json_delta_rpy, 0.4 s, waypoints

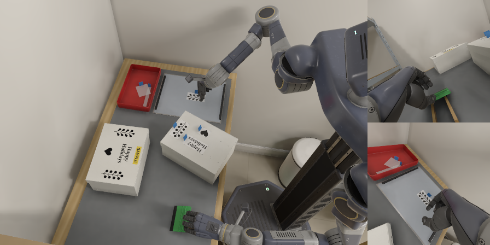R 333 -428 134, 13 16 -98, -5 -98 -17, 8, tips 15 30 124, 15 63 126, 6 44 74, -10 40 67, -21 39 60. L 483 75 82, 40 -45 -80, -77 32 -56, 20, tips 15 -29 125, 21 -64 125, 4 -64 125, -12 -65 122, -27 -67 110. Base. Camera 587 379 1209, -12 -53 -84, -98 21 1

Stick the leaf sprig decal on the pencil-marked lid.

{"right": {"position": {"x": -19.5, "y": -121.9, "z": -77.8}, "rotation": {"roll": 0.8, "pitch": 0.9, "yaw": -25.9}, "thumb": {"thumb_x": 0.2, "thumb_y": -0.1, "thumb_z": 0.0}, "index": {"index_x": -0.5, "index_y": 0.5, "index_z": 0.0}, "middle": {"middle_x": -0.1, "middle_y": -0.1, "middle_z": 0.0}, "little": {"little_x": 0.2, "little_y": 0.0, "little_z": 0.1}}, "left": {"position": {"x": 0.0, "y": -0.2, "z": 0.0}, "grip": 0.20, "thumb": {"thumb_x": 0.3, "thumb_y": -0.5, "thumb_z": -0.8}, "index": {"index_x": 0.0, "index_y": -0.1, "index_z": 0.0}, "middle": {"middle_x": 0.0, "middle_y": -0.4, "middle_z": -0.1}, "ring": {"ring_x": 0.0, "ring_y": 0.1, "ring_z": 0.0}, "little": {"little_x": 0.0, "little_y": 0.2, "little_z": 0.0}}, "base": {"forward": -0.1, "left": -0.2, "turn_left": 0.0}}
